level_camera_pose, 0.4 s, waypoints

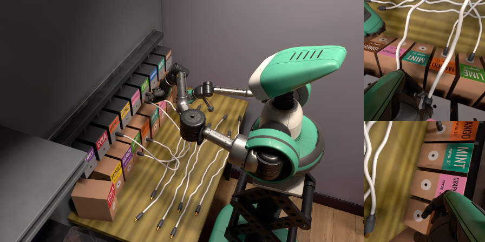R 6 1157 1405, -20 67 72, -90 17 -41, 16, tips 15 25 124, 15 69 125, 6 44 75, -10 40 66, -22 39 60. L -154 971 1187, -90 36 -25, -20 -84 -51, 4, tips 15 -34 124, 15 -60 125, 6 -45 62, -10 -44 55, -22 -42 50. Base. Camera 1264, 0 68 73, 100 0 0
R502789601480567572410517459016t500500500i500500500m500500500r500500500l500500500 L462743547410536475480416449004t500500500i500500500m500500500r500500500l500500500 B500500500

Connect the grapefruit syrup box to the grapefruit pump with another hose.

R512792605505567574400507501016i500499501l501500500 L462743547410536475480416449000t502481493i503520492m501500499
